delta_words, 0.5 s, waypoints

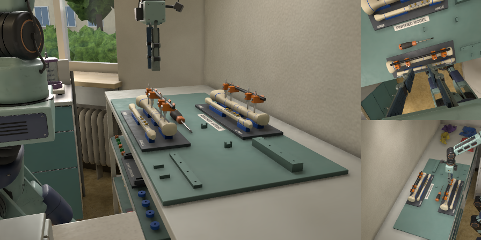R -85 129 1038, 0 100 0, 31 0 -95, 45. Base. Camera 357, 0 29 96, 100 0 0

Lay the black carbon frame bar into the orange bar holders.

R left 12 up 31 near 12 tipaway 0 B500500500
